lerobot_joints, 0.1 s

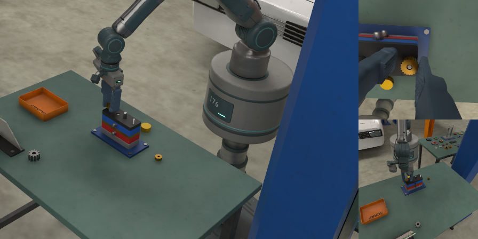R joints 12 43 93 0 43 170, 612 -127 122, 0 0 -100, -4 -100 0, 33. Torso joints 244. Base. Camera 1520 1192 1170, -57 -60 -56, -77 63 12
{"j1.pos": 12.4, "j2.pos": 43.3, "j3.pos": 93.5, "j4.pos": 0.4, "j5.pos": 43.2, "j6.pos": 169.6, "grip.pos": 37, "t1.pos": 244.3, "forward.pos": 0.0, "left.pos": 0.0, "turn_left.pos": 0.0}

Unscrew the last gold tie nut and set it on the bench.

{"j1.pos": 12.4, "j2.pos": 43.2, "j3.pos": 93.5, "j4.pos": 0.5, "j5.pos": 43.1, "j6.pos": 169.3, "grip.pos": 1, "t1.pos": 244.3, "forward.pos": 0.0, "left.pos": 0.0, "turn_left.pos": 0.0}
